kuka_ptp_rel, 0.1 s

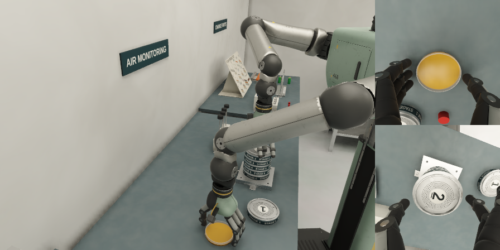R joints 104 11 -110 113 -68 7 102, 412 -4 160, -1 0 -100, 2 100 0, 108, tips 0 -64 145, 23 102 129, 0 62 147, -23 103 129. L joints 91 32 -124 72 -58 10 -81, 606 295 28, 0 1 -100, 84 -55 -1, 96, tips 0 58 145, 23 -56 147, 0 -56 147, -23 -55 147. Torso joints 780. Base. Camera 721 896 681, -2 -90 -43, -100 3 -1

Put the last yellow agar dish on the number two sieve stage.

R: PTP_REL {A1 1.54, A2 2.41, A3 -0.55, A4 2.32, A5 0.37, A6 0.51, A7 0.72}
R: GRIP(93.6)
R: SET_thumb({thumb_x 0.0, thumb_y 1.7, thumb_z 0.3})
R: SET_middle({middle_x 0.0, middle_y -3.1, middle_z 0.2})
L: PTP_REL {A1 -0.12, A2 -0.05, A3 -0.01, A4 -0.06, A5 0.09, A6 -0.05, A7 0.02}
L: GRIP(82.2)
L: SET_thumb({thumb_x 0.0, thumb_y -1.8, thumb_z 0.0})
L: SET_index({index_x 0.0, index_y 3.3, index_z 0.0})
L: SET_middle({middle_x 0.0, middle_y 3.7, middle_z 0.0})
L: SET_ring({ring_x 0.0, ring_y 3.8, ring_z 0.0})
SET_torso({t1 -1.1})
